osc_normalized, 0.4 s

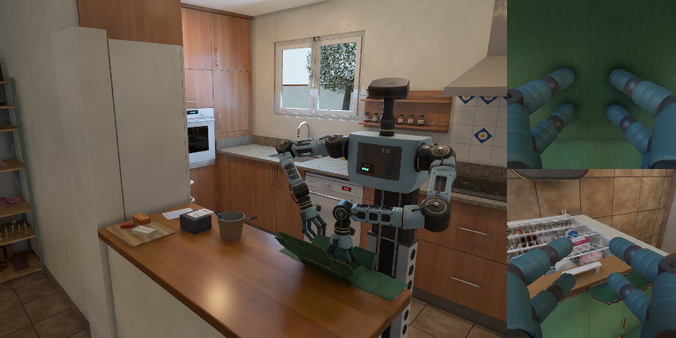R 286 -177 971, 0 47 -88, 0 88 47, 29, tips 19 -23 131, 19 23 131, -19 23 132, -19 -23 131. L 415 24 958, 0 0 -100, 0 100 0, 30, tips 18 23 131, 19 -23 131, -19 -22 131, -19 23 131. Base. Camera 1491 662 1627, -67 -70 -23, -72 69 -1

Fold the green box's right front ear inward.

[0.413, 0.083, 0.015, 0.000, 0.000, 0.000, 0.47, 0.000, 0.000, 0.000, 0.000, 0.000, 0.000, 0.000, 0.000, 0.000, 0.000, 0.000, 0.000, 0.000, 0.000, 0.000, 0.000, 0.000, 0.000, 0.46, 0.000, 0.000, 0.000, 0.000, 0.000, 0.000, 0.000, 0.000, 0.000, 0.000, 0.000, 0.000, 0.000, 0.000, 0.000]
